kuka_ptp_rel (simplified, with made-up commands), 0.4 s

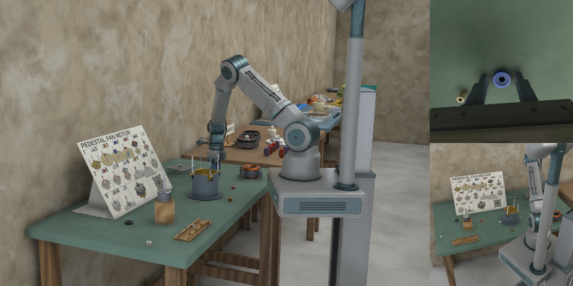R joints 31 47 -24 107 34 33 -54, 378 -381 835, 0 -1 -100, -39 -92 1, 44. Torso joints 549. Base. Camera 417 1822 1450, -2 -98 -21, -100 1 1

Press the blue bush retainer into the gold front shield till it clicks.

PTP_REL {A1 0.02, A2 0.03, A3 0.04, A4 0.00, A5 0.00, A6 -0.06, A7 0.00}
GRIP(0.0)
